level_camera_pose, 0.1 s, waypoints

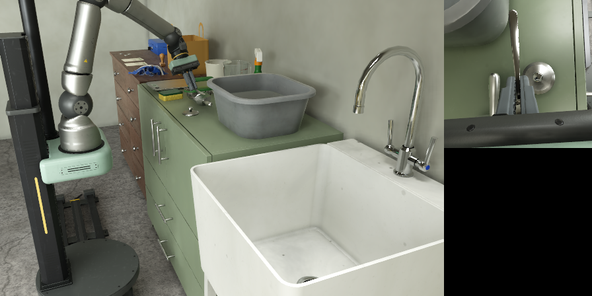R -115 413 1623, 38 83 -41, -87 16 -47, 5. Base. Camera 1376, 0 39 92, 100 0 0
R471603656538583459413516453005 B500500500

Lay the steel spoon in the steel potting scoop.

R474601674540580455413520456000
